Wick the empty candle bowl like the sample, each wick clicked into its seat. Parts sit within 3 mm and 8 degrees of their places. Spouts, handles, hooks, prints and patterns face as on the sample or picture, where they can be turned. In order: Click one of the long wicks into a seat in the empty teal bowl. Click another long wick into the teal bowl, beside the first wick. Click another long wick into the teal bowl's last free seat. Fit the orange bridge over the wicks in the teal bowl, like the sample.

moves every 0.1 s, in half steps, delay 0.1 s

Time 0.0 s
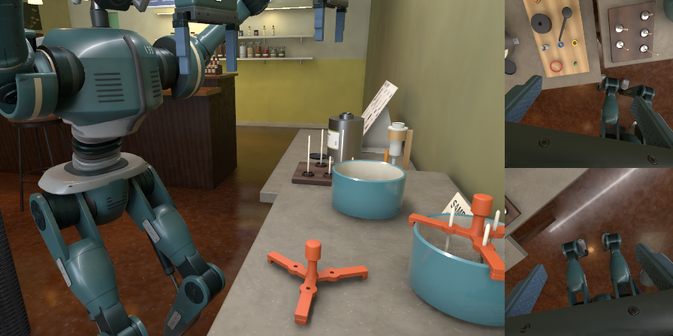C518 R482507411500600499441499419110e418465375 L550490490501600500441500419110e501457542

hold
B502501505
B508505518
B516509534
B524514549
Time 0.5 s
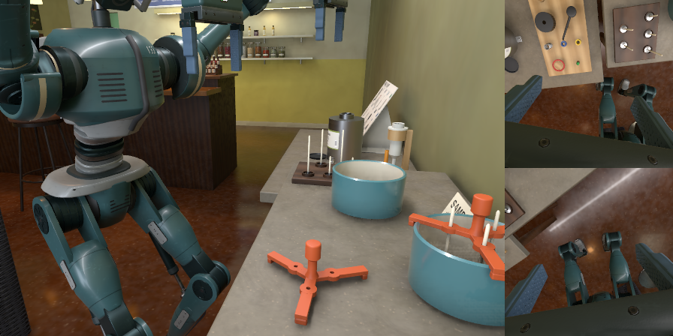C518 R486507413500600500444500417110e422465375 L552490494501600500444501417110e502457544

B529517561
B530519566
B530518566
B528517561
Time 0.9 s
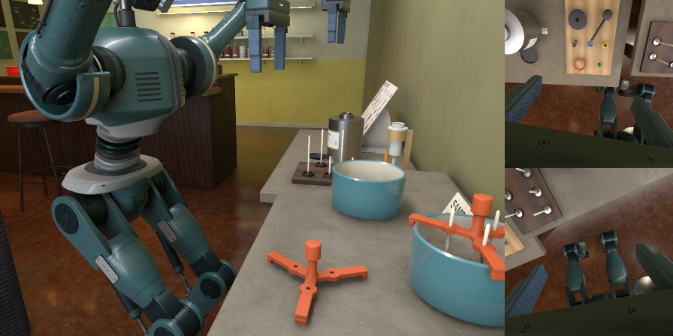C518 R512507429500600499460499408110e453465379 L562491521501600500460500408110e503457560

B524514553
B517510538
B510506522
hold
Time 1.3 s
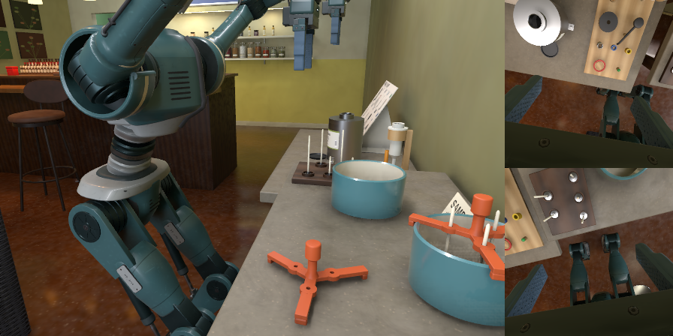C518 R529507445500600499473499404110e481465387 L566491543501600500474500403110e501457574

hold
hold
hold
hold
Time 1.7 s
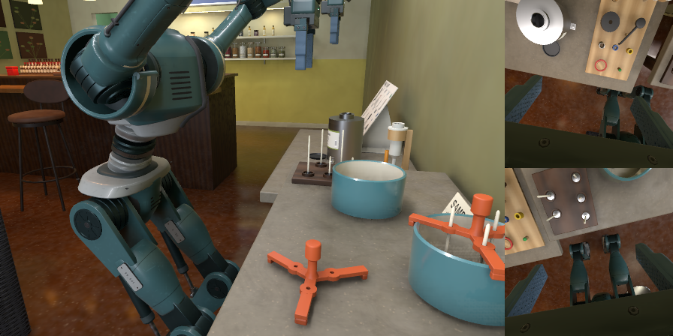C518 R529507445500600499474499404110e483465388 L565490543501600500474500403110e501457575

hold
hold
R504520500500500500460
R510542499500500500460
R516568498500500500460
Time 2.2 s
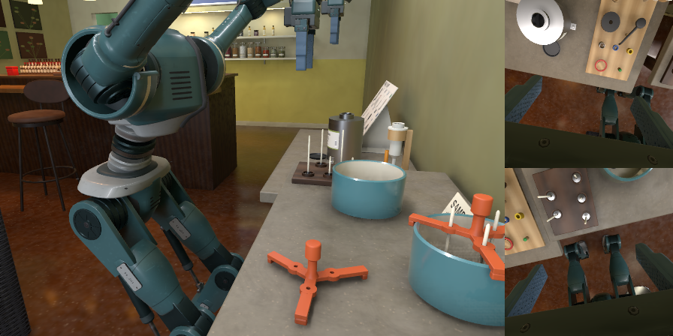C518 R530509445500600499474499404110e483465388 L565490543501600500474500403110e501457575

R517588499500500500460
R516598498502500501460e518538490
R513596499502500501460
R507578500501500498460
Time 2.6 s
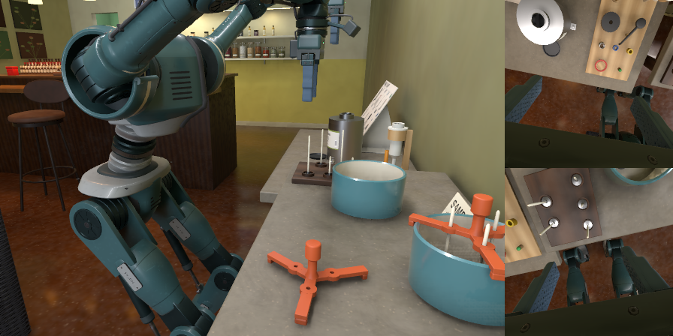C518 R533526445500600500474499404073e487473386 L565490543501600500474500403110e501457575

R504554500501500498460
R500528500500500500466
R500508500
hold
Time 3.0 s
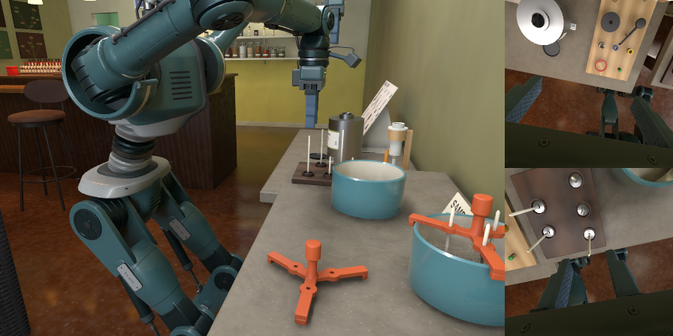C518 R534539445500600500474500403037e489478385 L565490543501600500474500403110e501457575

hold
R501526498
R501552498
R500564500
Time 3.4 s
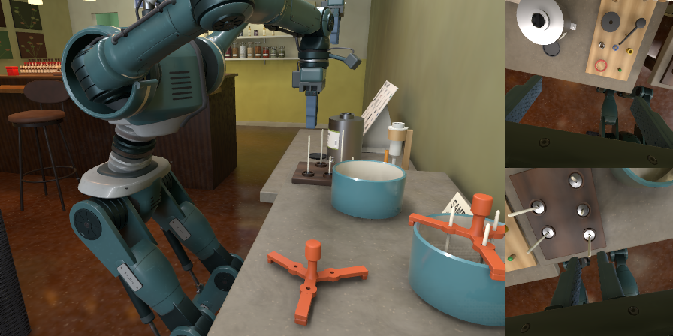C518 R534541445500600500474500403021e490479385 L565490543501600500474500403110e501457575

R500560500
R500546500
R500526500e503506502
R500512500
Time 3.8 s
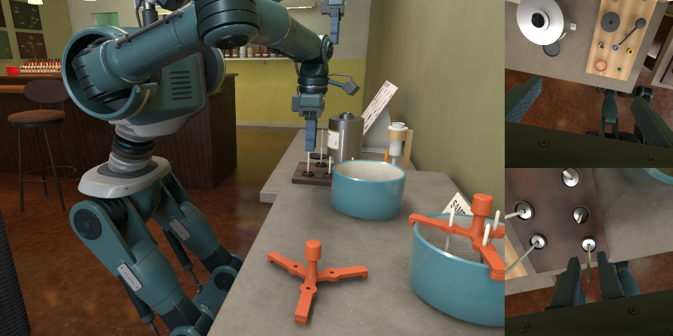C518 R534553445500600500474500403021e492485384 L565490543501600500474500403110e501457575

hold
hold
R500500500500500500478
hold
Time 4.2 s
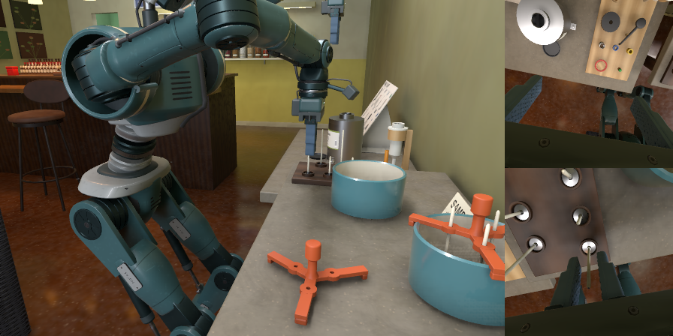C518 R534555445500600500474500403021e492485385 L565490543501600500474500403110e501457575

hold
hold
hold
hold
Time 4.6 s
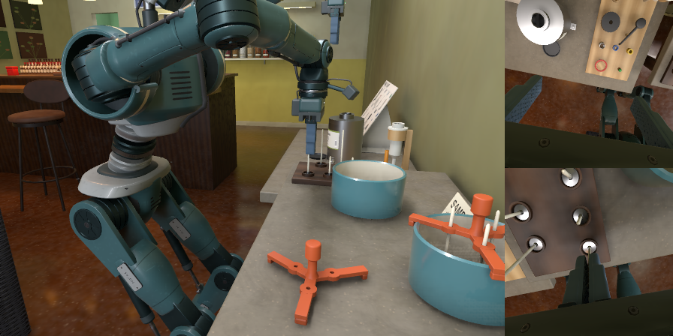C518 R534555445500600500474500403003e492485385 L565490543501600500474500403110e501457575

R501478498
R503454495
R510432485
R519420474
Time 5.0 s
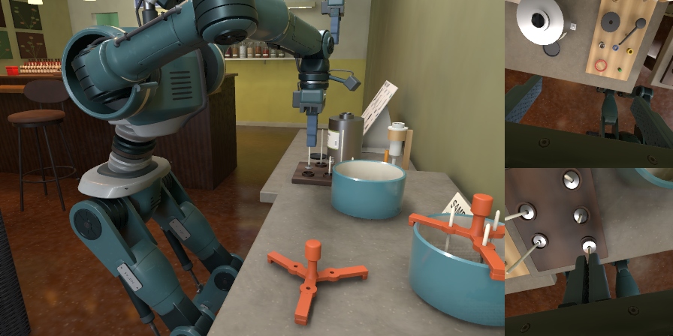C518 R535549444500600500474500403003e491483384 L565490543501600500474500403110e501457575

R534424455
R545440441
R554460430e491492492
R559478424e496500495
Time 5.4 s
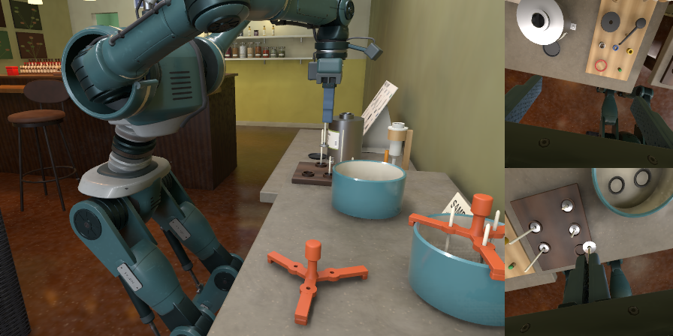C518 R543534433500600500474500403003e488479382 L565490543501600500474500403110e501457575

R560494422e502512497
R561504420e507520500
R561510420e513522506
R557514427e514520511
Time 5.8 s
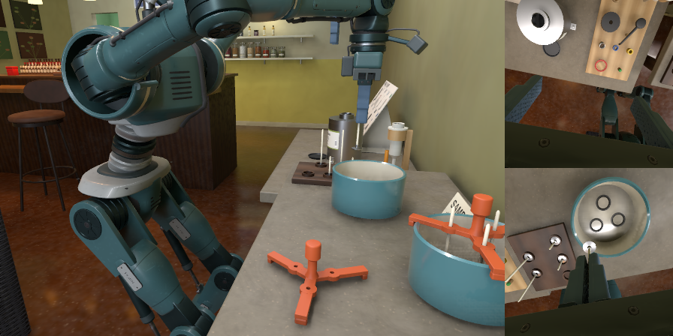C518 R556533416499600500474500403003e489481382 L565490543501600500474500403110e501457575

R544518443
R528518464
R515512484
hold
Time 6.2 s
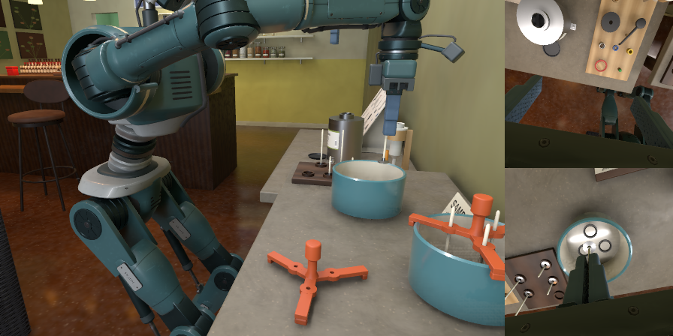C518 R564536405499600500474500403003e492485384 L565490543501600500474500403110e501457575

R500502500
R500500500501500498500
hold
hold
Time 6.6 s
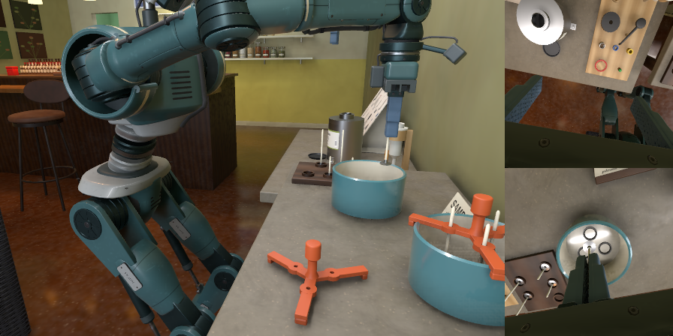C518 R564536405500600500474500403003e492486384 L565490543501600500474500403110e501457575

R498530499
R498562496
R499578494
R500572500
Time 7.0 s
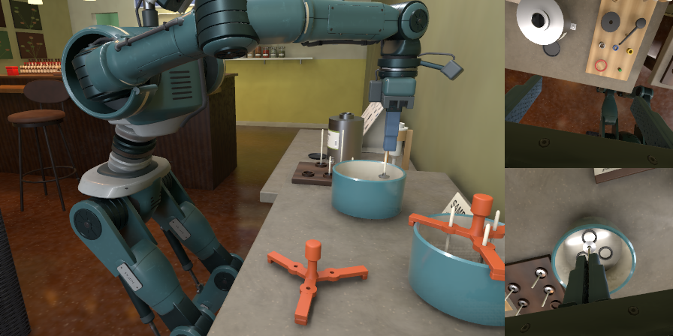C518 R564545404500600500474500403003e492488383 L565490543501600500474500403110e501457575

R500554500
R500534500
R500522500500502500500
R500518500
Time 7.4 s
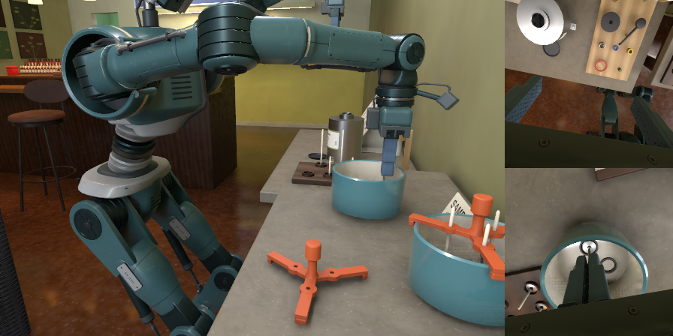C518 R564556404500600500474500403003e492494381 L565490543501600500474500403110e501457575

R500516500
R500522500
hold
R499522497
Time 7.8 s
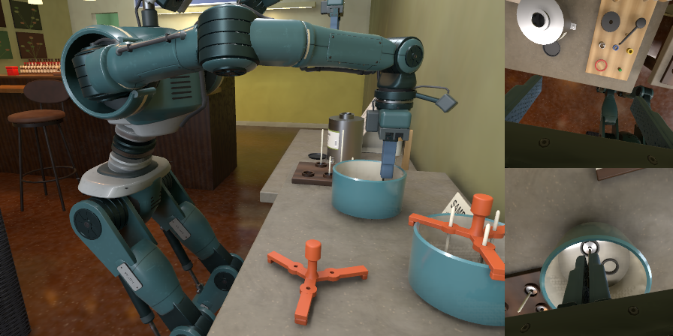C518 R564556405501600499473499404004e493495381 L565490543501600500474500403110e501457575

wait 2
R499508497
R499500497
R498496499
hold
